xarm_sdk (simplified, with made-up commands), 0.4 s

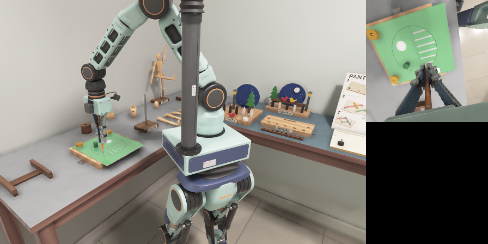R 238 380 981, 1 1 -100, -87 -49 -1, 7. Base. Camera -697 452 1438, 83 -40 -40, -43 -90 1
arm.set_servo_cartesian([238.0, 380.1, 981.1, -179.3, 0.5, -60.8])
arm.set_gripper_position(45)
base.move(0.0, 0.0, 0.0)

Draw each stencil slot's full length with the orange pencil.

arm.set_servo_cartesian([220.0, 369.7, 978.6, -179.8, 0.3, -60.7])
arm.set_gripper_position(0)
